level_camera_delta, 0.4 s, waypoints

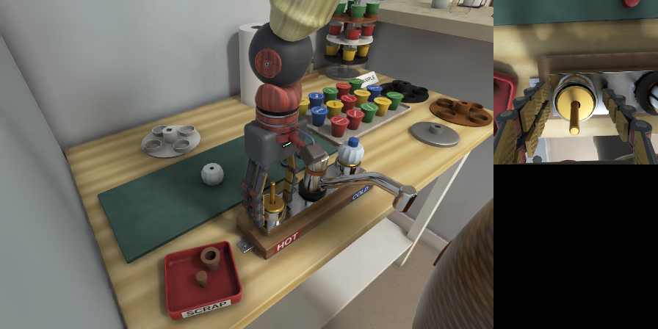R 42 391 374, 0 100 0, 81 0 59, 70. Camera 471, -1 62 78, 100 2 0

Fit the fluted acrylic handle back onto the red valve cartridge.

R497476503
